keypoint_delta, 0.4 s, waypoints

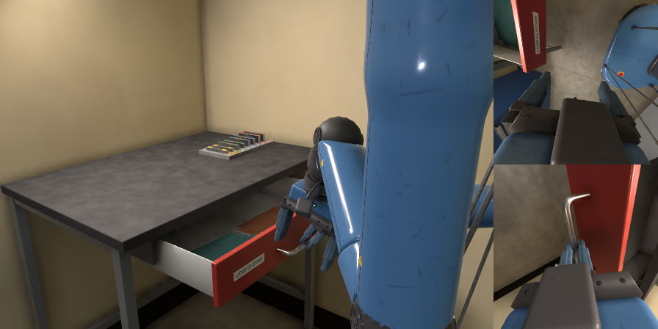R 144 502 962, -45 82 36, -64 -57 51, 12. L 96 377 698, -22 96 17, 75 28 -60, 94. Base. Camera 1210, -1 29 96, 100 3 0

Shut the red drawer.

R391500589495498502502503497 L499500501501501500501501500 B500500500
